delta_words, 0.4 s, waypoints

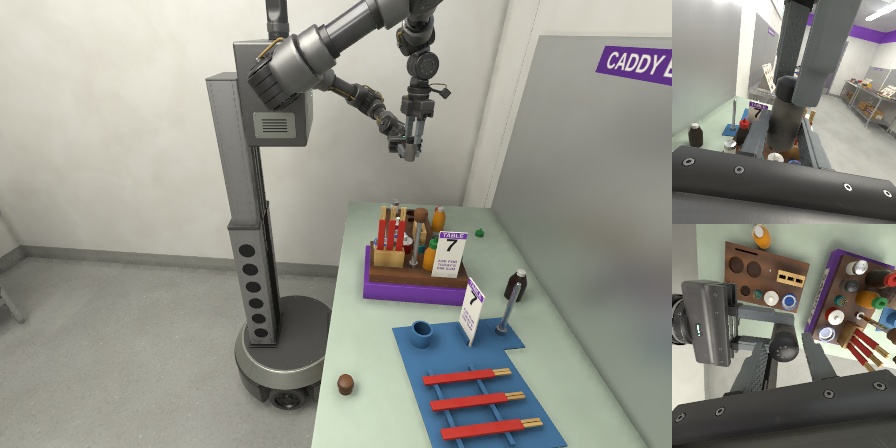R 245 287 1016, -1 100 0, 36 0 -93, 43. L 243 337 1016, 0 0 -100, -100 0 0, 33. Base. Camera 1507, 0 51 86, 100 0 0

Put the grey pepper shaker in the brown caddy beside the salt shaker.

R left 1 away 1 ccw 51 L right 0 close 6 B500500500
